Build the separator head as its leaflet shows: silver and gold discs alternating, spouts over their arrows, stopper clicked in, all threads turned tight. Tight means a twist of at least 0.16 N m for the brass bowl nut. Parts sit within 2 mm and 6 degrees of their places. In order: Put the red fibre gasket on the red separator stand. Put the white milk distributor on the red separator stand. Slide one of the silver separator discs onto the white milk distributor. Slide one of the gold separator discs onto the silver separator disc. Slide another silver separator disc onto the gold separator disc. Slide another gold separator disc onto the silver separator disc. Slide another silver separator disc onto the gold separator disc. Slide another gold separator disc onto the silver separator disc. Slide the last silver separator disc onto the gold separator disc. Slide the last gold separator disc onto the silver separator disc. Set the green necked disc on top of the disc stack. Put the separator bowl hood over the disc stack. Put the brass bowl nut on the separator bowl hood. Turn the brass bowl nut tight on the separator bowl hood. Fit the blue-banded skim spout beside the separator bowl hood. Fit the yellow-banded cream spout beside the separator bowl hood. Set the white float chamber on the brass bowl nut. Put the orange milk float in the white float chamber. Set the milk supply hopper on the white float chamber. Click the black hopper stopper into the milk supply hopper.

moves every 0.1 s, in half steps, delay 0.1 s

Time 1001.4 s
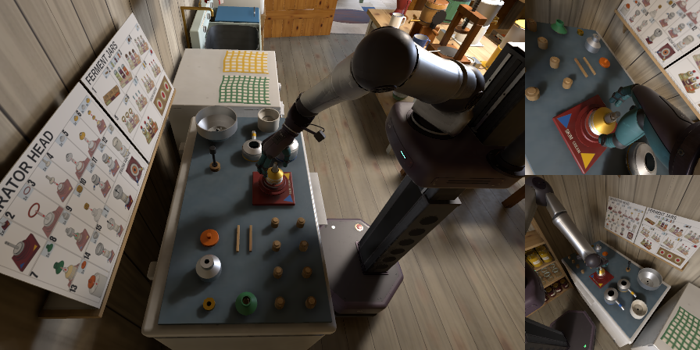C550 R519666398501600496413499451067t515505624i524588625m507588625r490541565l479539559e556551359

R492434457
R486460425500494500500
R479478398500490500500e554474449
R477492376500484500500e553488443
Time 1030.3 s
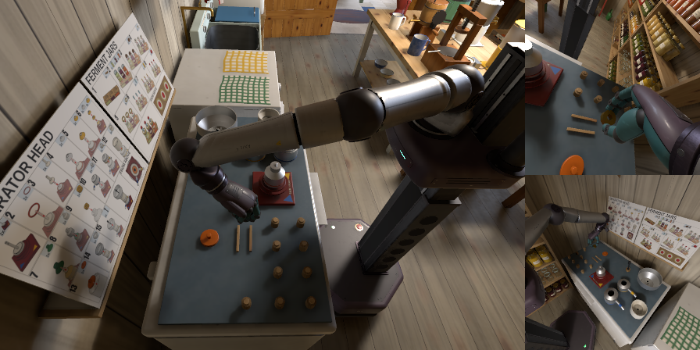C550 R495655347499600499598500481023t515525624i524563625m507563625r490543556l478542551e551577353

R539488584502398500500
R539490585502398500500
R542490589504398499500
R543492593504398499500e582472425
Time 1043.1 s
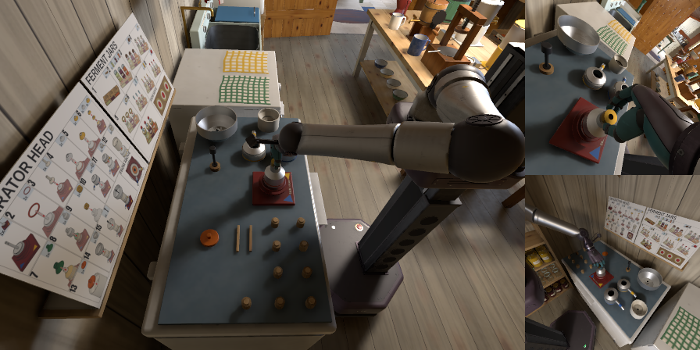C550 R519658398496600501509499600023t515527624i524565625m506565625r490540559l479540553e585568322

R502498502496642501500
R502500502494642501500r499501499
R502500502494642501500
R502498502494642501500
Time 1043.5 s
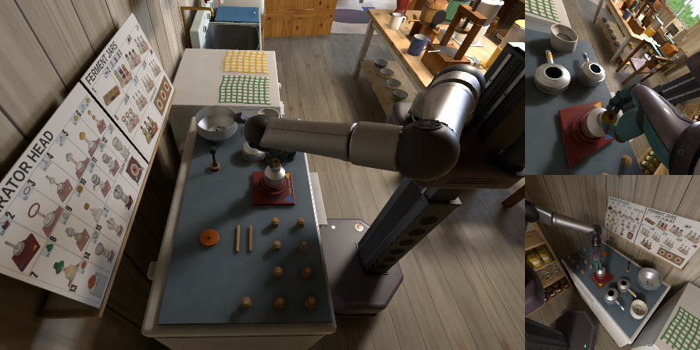C550 R519658398496600502578502563023t514527624i524565625m506565625r490541557l478541552e570575331

R500498502492642502500r500502499
R500498502493642504500e431490587
R501498504493642504500e445464586
R500498502493642504500
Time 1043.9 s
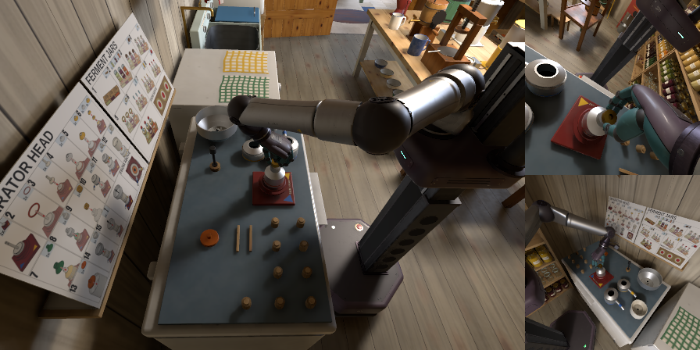C550 R519658398496600503599504487023t514527624i524565625m506565625r490543556l478541551e557574345

R500498502493642504500
R500498502493642504500
R500498502493642504500
R500498502495642503500
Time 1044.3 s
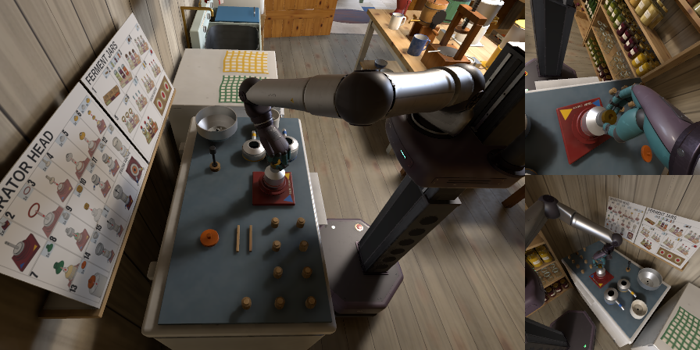C550 R519658398497600503560504420023t515527624i524565625m506565625r490543556l478541551e551567356

R500498502495642503500
R502498502495642503500
R502498502495642503500e534450478
R502498502495640503500
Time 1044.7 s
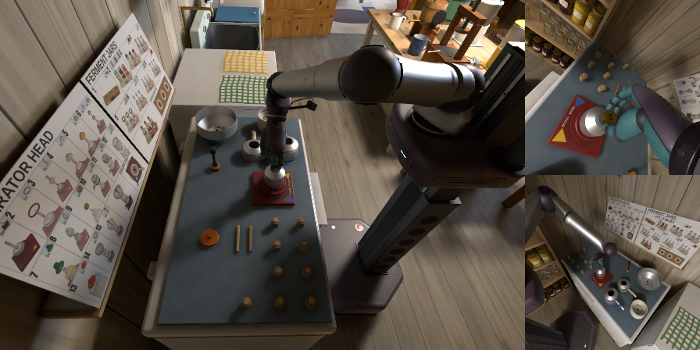C550 R519658398497600502482502402023t515527624i524565625m506565625r490543556l478541551e553558359

R502498502495640503500e554454449
R503498503497640503500
R503498503497640503500e579458429
R503498503497640503500
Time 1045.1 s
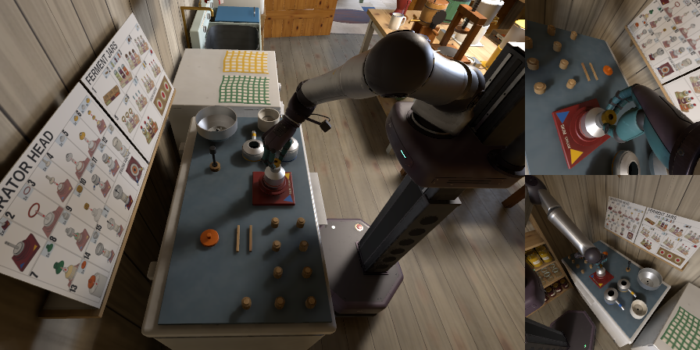C550 R519659398497600502417498445023t515526624i524565625m506565625r490543556l478541551e560550352

R502498502497640505500
R502498502497638505500e588464444
R504498501497604503500
R504498501498562502500
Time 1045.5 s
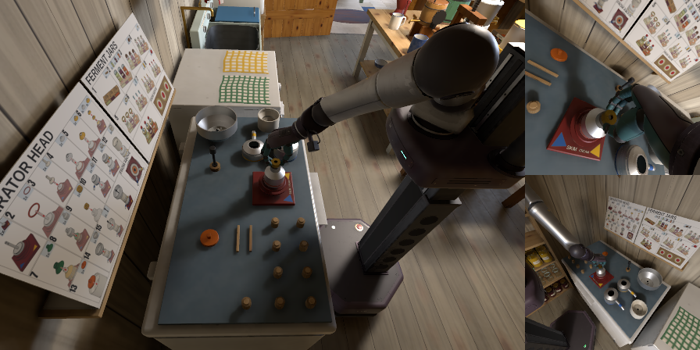C550 R519659398497600502402496521023t515527624i524565625m506565625r490543556l478541551e574543342

hold
hold
hold
hold
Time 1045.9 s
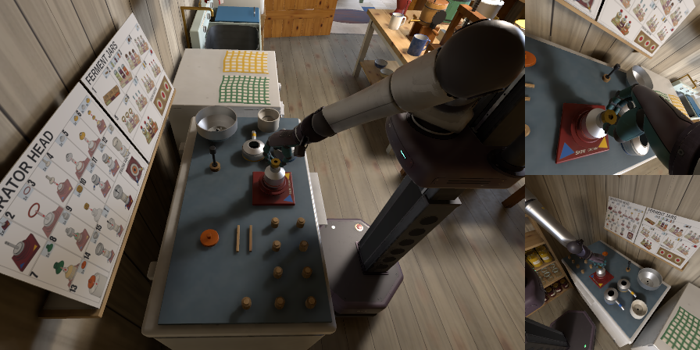C550 R519659398496600502412496547023t515527624i524566625m506565625r490543556l478541551e579542339

Rt502517495i498492498m500492497
Rt500503500i500499500m500498500
Rt500498500i500502500m500502500
Rt500496500i500503500m500503500
Rt500494499i500506499m500507499r500499501l500499501
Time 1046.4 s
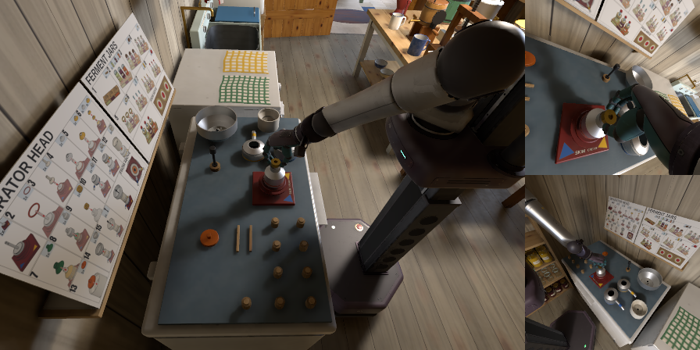C550 R519658398496600502412496547027t515525624i524568625m506567626r490543556l478541551e579542339

Rt500495500i500506500r500500503l500499504
Rt500498500i500503500r500499504l500499503
Rm500501500r500497505l501499506
R500500502500482500500m500499500r500497504
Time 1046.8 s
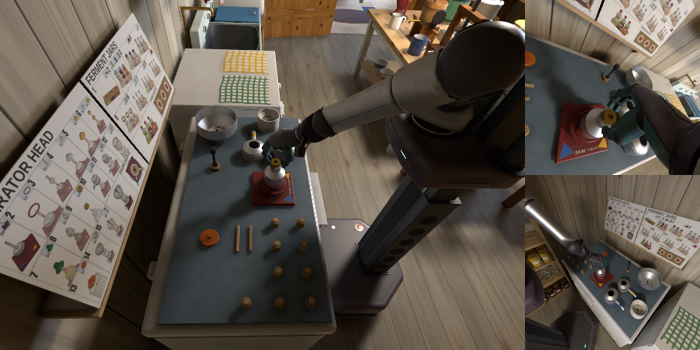C550 R519658398496600502412496547038t515520624i524573625m506573625r490542560l478540555e579542339

R500500502502442498500r500498504e470518511
R501500504503402497500r500500502
R502500502503374497500r500500502l500500501
R505498503503364497500e413542560
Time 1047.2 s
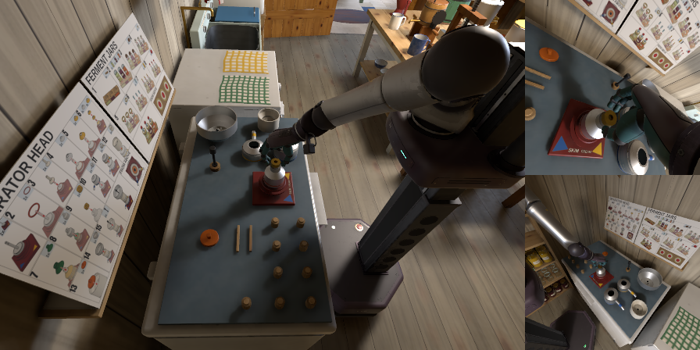C550 R519659398497600503401496514036t515521624i524573625m506572625r490540564l479540559e575544341

R504498501503360497500r500500502
R506498501502358498500r500501501e421548567
R507498503502358498500
R507498505502358498500
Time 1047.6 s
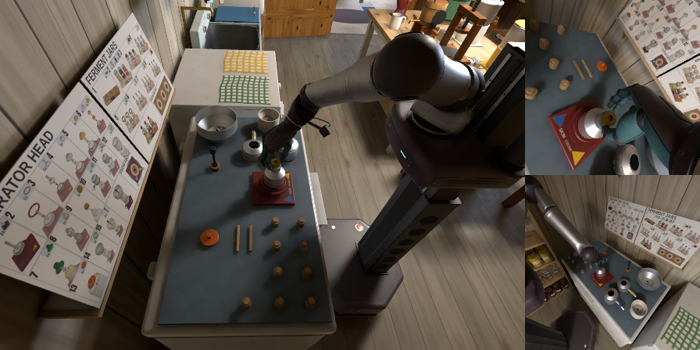C550 R519659398496600503421499439036t515521624i524573625m506572625r490540566l479540559e562551350

R505498505503360495500e450552544
R505498505503360495500
R505498503503358495500
R503498503503358495500e480554502
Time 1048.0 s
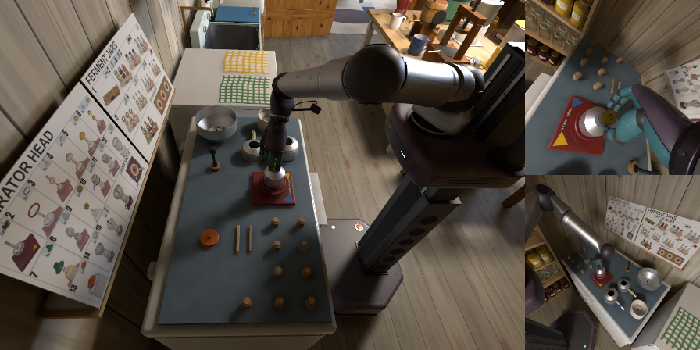C550 R519659398496600503489502401036t515521624i524573625m506572625r490540566l479540559e553559358

R503498503503358497500
R503500503505360497500
R500500502505360497500
R500498502505360497500e521538448
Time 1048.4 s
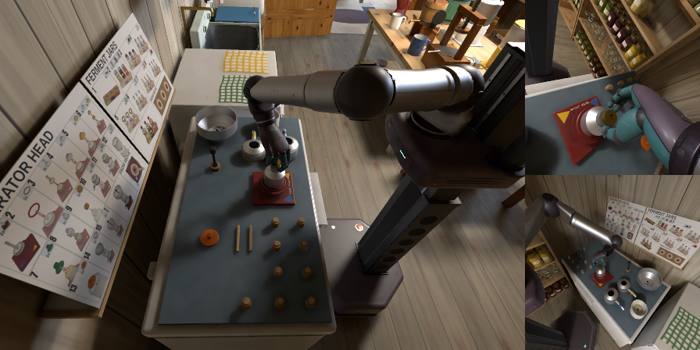C550 R520659398495600502565505424036t515521624i524573625m506572625r490540566l479540559e551566357

R500498502505360495500
R500498502505360497500
R500500502505360497500
R502498500505360497500
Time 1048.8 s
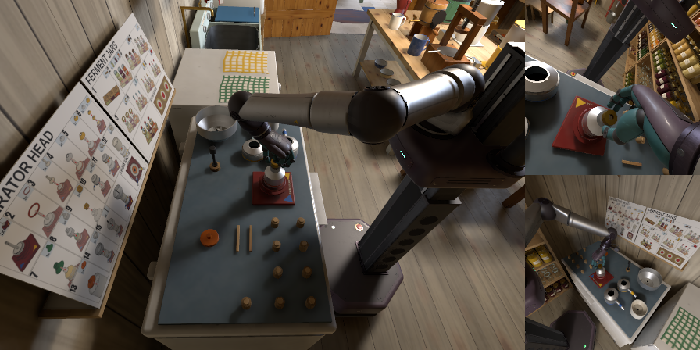C550 R519659398496600502600504494036t515521624i524573625m506572625r490540566l479540559e556571347

R502498500507360496500
R502498502507358496500e595500411
R500498502508358498500
R502498502506358499500
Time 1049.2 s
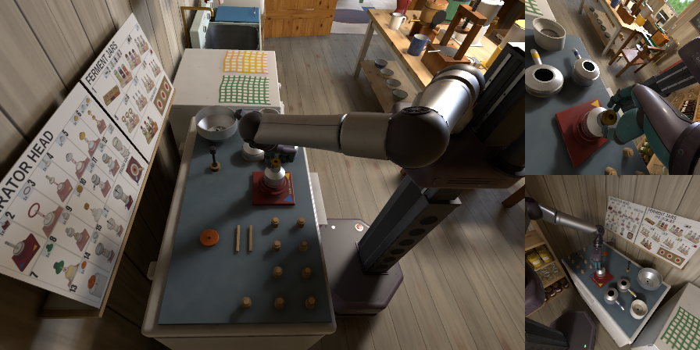C550 R519659398497600501573502568036t515521624i524573625m506572625r490540566l479540559e568572333

R502498502506360499500
R502498502506360499500
R502498502506360499500e561428489
R504498501506362501500
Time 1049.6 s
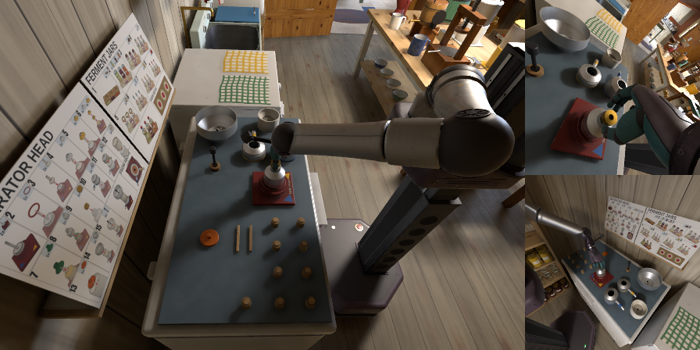C550 R519659398497600501502500600036t515521624i524573625m506572625r490540566l479540559e583566324

R507498505506368501500
R505496505507378503500
R502492502505414503500
hold
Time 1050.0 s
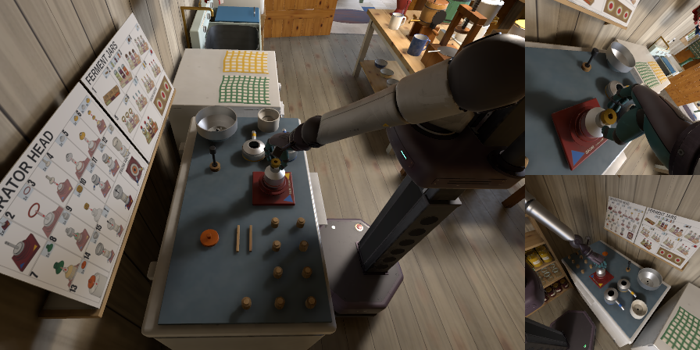C550 R520659399499600502434498575036t515521624i524573625m506572625r490540566l479540559e581544335

R501492494501482504500
hold
hold
hold
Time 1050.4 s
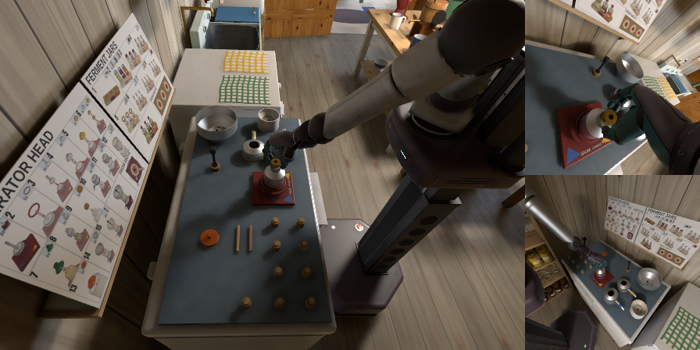C550 R519658398497600503425496566036t515521624i524573625m506572625r490540566l479540559e578536345

Rt500504500i499496500m500495500
hold
Rt500504500i500496500m500495500
Rt500504500i500496500m500495500
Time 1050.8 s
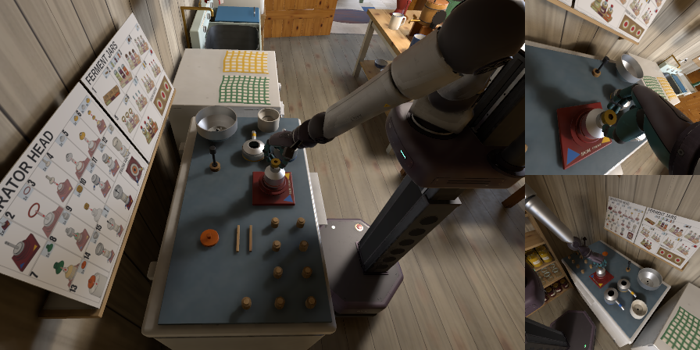C550 R519658398497600502425496566030t515524624i523569625m506568625r490540566l479540559e578535345

Rt500499500i500496500m501500500
Ri500496500
Rt500504499i500499500m500497499
Rt501516496i499494498m499491497r500500498l500500498
Rt502521494i499492497m499489496r500500497
Rt501520495r500500497l501500497
